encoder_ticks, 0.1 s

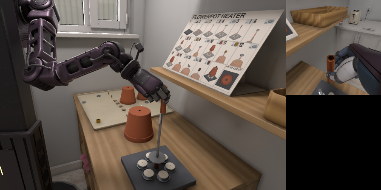R joints -46 4 117 94 35 -62 63, -273 -597 1117, 28 -58 -77, -89 -45 1, 11, tips 11 27 104, 19 51 105, 5 51 105, -9 36 47, -18 35 43. Torso joints 848. Base. Camera -762 -467 1319, 92 -13 -37, -12 -99 5
1524,2091,3381,3120,2446,1339,2765,11,11,27,104,19,51,105,5,51,105,-9,36,47,-18,35,43,848,0,0,2048

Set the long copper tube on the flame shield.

1533,2098,3365,3155,2415,1303,2795,0,13,44,98,18,41,101,4,42,101,-9,36,47,-18,36,43,848,0,0,2048
